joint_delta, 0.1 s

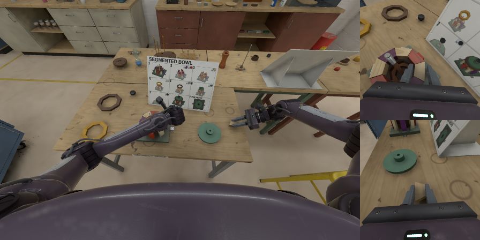R joints 69 59 -103 61 -41 55 -159, 517 -329 26, 10 79 -61, 99 -13 0, 26. L joints 38 25 -65 100 -8 -103 -75, 533 113 89, 54 47 -70, 66 -75 0, 36. Torso joints 744. Base. Head 0 56. Camera 127 -2 642, 56 0 -83, 0 -100 0

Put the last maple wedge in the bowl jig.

R500501500501500500500475 L499501500501500501501505 B500500500 E499500
